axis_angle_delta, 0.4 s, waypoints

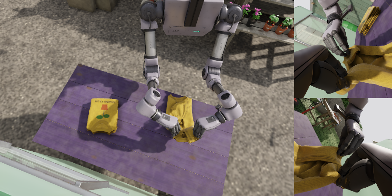R 634 -66 150, 51 32 -80, 3 92 39, 0, tips 14 38 125, 21 52 126, 5 54 127, -11 47 122, -28 48 109. L 638 54 150, 52 -31 -80, -3 92 -39, 0, tips 14 -38 125, 21 -52 126, 5 -52 128, -11 -47 122, -28 -48 109. Base. Camera 885 -218 1138, -41 0 -91, -3 100 1

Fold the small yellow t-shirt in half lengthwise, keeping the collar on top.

right position: -4.3 0.1 1.3; rotation: 0.33 -0.65 0.68 6.6; gripper: 0.0; thumb: 0.7 4.3 -2.5; index: -0.2 -2.5 -1.3; middle: 0.0 -1.5 -0.9; ring: 0.0 0.0 0.0; little: 0.0 0.0 0.0
left position: -4.3 0.0 1.2; rotation: -0.31 -0.66 -0.69 6.6; thumb: 0.4 -2.8 -1.2; index: -0.1 1.5 -0.6; middle: 0.0 1.2 -0.6; ring: 0.0 0.0 0.0; little: 0.0 -0.1 0.0
base: 0.0 0.0 0.0
